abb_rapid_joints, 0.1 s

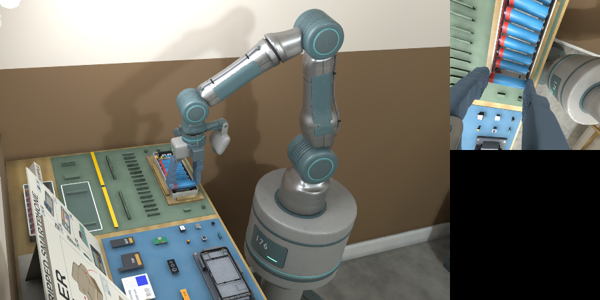R joints 28 6 123 -1 58 -96, 356 -173 60, -11 5 -99, -92 36 12, 63. Torso joints 36. Base. Camera 1198 658 958, -63 -55 -55, -71 69 13
MoveAbsJ [27.6,5.6,123.0,-0.6,58.2,-95.7], vmax, fine, tool0;
g_MoveTo 63.3;
Set_torso [36.2];
Set_base [0.0,0.0,0.0];

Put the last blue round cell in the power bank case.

MoveAbsJ [27.7,5.6,123.5,-0.5,57.2,-95.6], vmax, fine, tool0;
g_MoveTo 59.5;
Set_base [0.1,0.0,0.0];
